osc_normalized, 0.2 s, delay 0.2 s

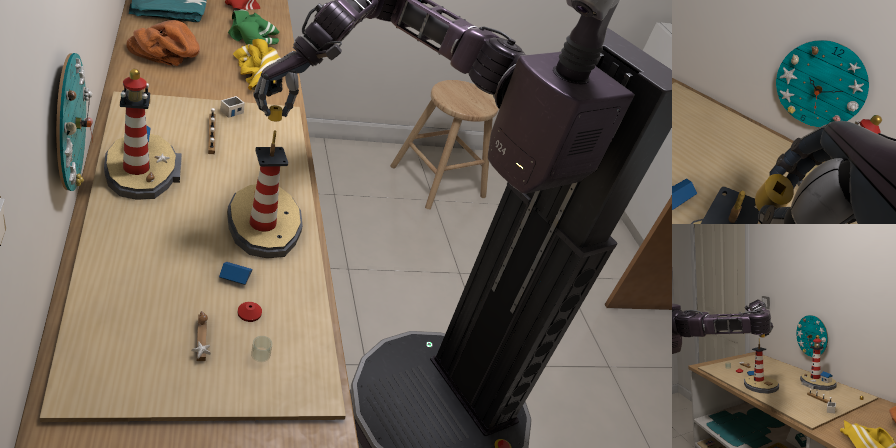R 504 -270 305, 12 32 -94, 94 -34 0, 20, tips 13 23 104, 20 56 105, 5 55 105, -9 36 47, -18 35 43. Base. Camera 1048 777 1032, -44 -63 -64, -88 45 17

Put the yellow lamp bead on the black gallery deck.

[0.025, 0.076, -0.039, -0.051, 0.001, 0.040, 0.87, 0.000, 0.000, 0.000, 0.000, 0.000, 0.000, 0.000, 0.000, 0.000, 0.000, 0.000, 0.000, 0.000, 0.000, 0.000, 0.000, 0.000, 0.000]
